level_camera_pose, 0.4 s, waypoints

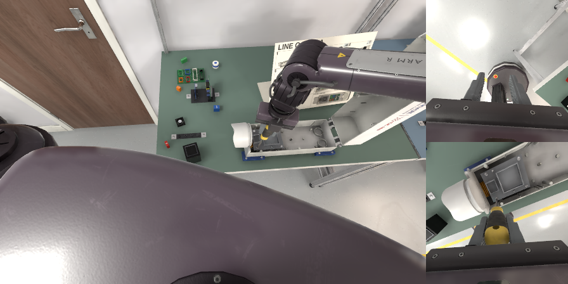R 185 553 286, 0 100 0, 97 0 -24, 31. L -485 547 176, 0 100 -1, 76 0 64, 44. Base. Head 20 66. Camera 1601, 0 91 41, 100 0 0
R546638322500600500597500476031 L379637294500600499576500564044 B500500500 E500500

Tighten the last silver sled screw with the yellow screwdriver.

R546639322500600500539500408000
